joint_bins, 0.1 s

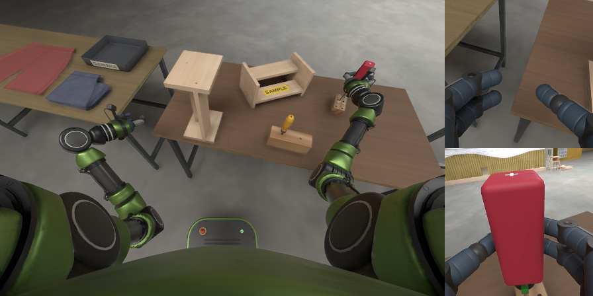R joints 37 35 75 61 -47 39, 767 -643 211, 79 -59 -14, -60 -80 0, 35, tips 0 -26 144, 12 26 146, -12 26 146. L joints 39 6 127 68 -101 64, 549 367 172, 85 0 -52, 0 -100 0, 33, tips 0 26 145, 12 -25 147, -12 -24 146. Torso joints 512. Base. Head 0 60. Camera 101 -1 700, 49 0 -87, 0 -100 0

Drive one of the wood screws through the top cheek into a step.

128 128 128 129 128 127 41 128 128 128 128 128 128 128 128 128 128 128 128 128 128 128 69 128 128 128 128 128 128 128 128 128 128 128 128 128 128 128
